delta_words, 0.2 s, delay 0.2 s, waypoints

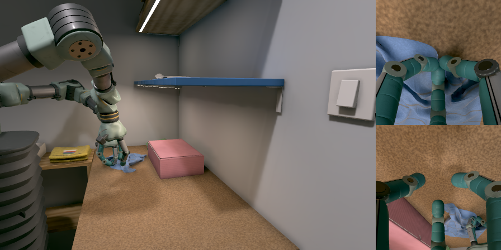R -250 270 802, 7 99 16, -82 -3 57, 39, tips 0 -28 147, 24 14 146, -24 14 146. L -359 374 1063, 2 100 0, -96 2 -26, 0, tips 0 10 143, 5 -4 142, -5 -3 142. Base. Camera 385, 0 17 99, 100 -1 0

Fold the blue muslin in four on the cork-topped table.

R right 0 tipaway 0 close 1t500500500i499500500m500500500 L left 6 up 10 away 1 ccw 5 open 7t500484491i482511486m518511486 B501500500
